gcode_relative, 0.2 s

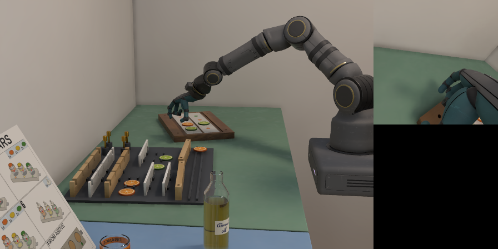R 617 -229 920, 25 23 -94, 71 -71 1, 35, tips 13 7 92, 12 72 93, 5 37 62. Base. Camera 345 1515 1370, 13 -96 -25, -99 -13 -1

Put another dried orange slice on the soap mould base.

G91 G1 X5.9 Y47.9 Z0.6 A1.0 B-1.1 C-0.7 S35.1
